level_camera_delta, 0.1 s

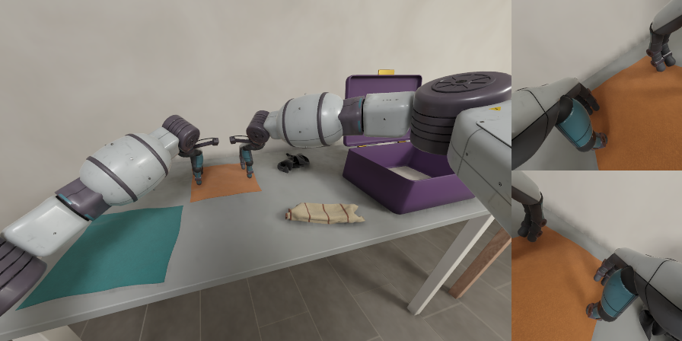R -38 376 724, -2 100 3, -28 -3 96, 55, tips 21 20 153, 30 96 155, 5 96 154. L -236 375 667, -1 100 4, 27 4 -96, 56, tips 21 -20 153, 30 -96 155, 6 -96 155. Base. Head -16 28. Camera 1209, 0 47 88, 100 0 0

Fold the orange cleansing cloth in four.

R500502501500500500501t500500500i500500500m500500501 L500502500500500500501t500500500i500500500m500501500 B500500500
